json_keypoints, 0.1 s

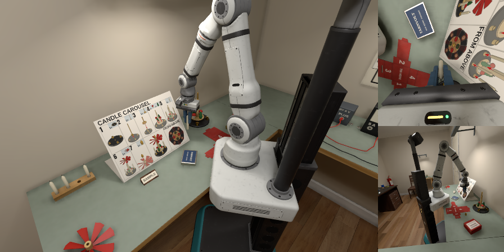R 327 -209 143, 0 1 -100, 98 -21 0, 12. Base. Camera 156 649 725, 15 -80 -58, -98 -18 -1
{"arm": {"points": [326.8, -210.1, 263.3, 311.8, -205.5, 143.3, 342.6, -212.1, 143.3]}, "base": [0.0, 0.0, 0.000]}

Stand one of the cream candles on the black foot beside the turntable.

{"arm": {"points": [314.3, -277.3, 245.1, 300.0, -274.0, 125.1, 328.4, -280.1, 125.1]}, "base": [0.2, 0.0, 0.000]}
